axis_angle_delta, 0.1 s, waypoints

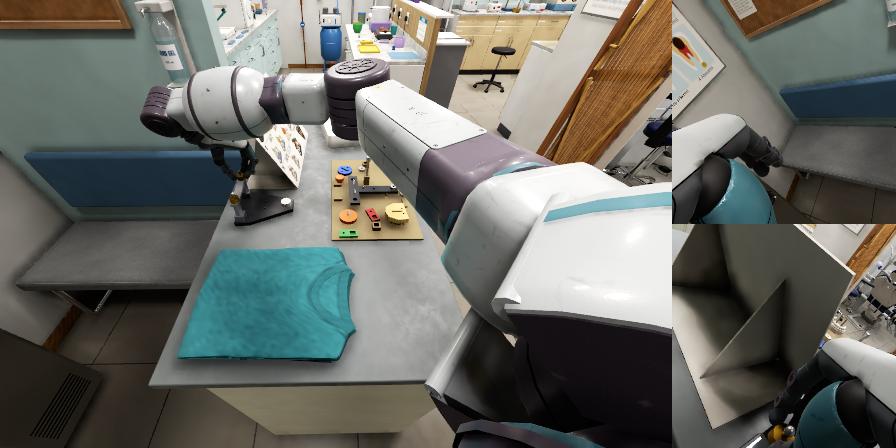R 851 -343 112, 1 -1 -100, -22 -98 0, 16, tips 22 41 153, 34 76 155, 8 77 154. L 721 175 467, 1 0 -100, -100 0 -1, 119, tips 22 14 152, 30 -130 154, 6 -130 154. Base. Head -47 45. Camera 169 -59 570, 48 -51 -71, -73 -68 0

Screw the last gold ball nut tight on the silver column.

right position: -0.1 0.1 0.1; rotation: 0.62 0.73 -0.29 0.1; gripper: 0.1; thumb: 0.1 0.4 -0.1; index: 0.0 -0.1 0.0; middle: 0.0 -0.2 0.0
left position: 0.0 0.0 0.0; rotation: -0.01 0.99 0.15 0.3
base: 0.0 0.0 0.0
head: 0.5 -0.4
